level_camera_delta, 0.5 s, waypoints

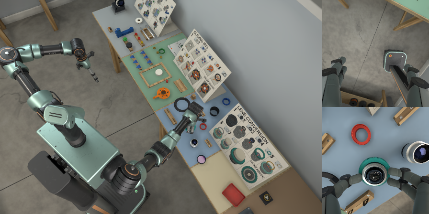R 209 1485 645, -1 100 0, -16 0 -99, 50, tips 0 -35 131, 12 33 131, -12 31 130. L -420 1261 891, 0 100 0, 76 0 -65, 126, tips 0 75 145, 12 -74 147, -12 -74 147. Base. Camera 1535, 1 88 47, 100 -1 0

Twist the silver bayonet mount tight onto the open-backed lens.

R500495500500491500498t500502499i500500500 L500500500 B500500500
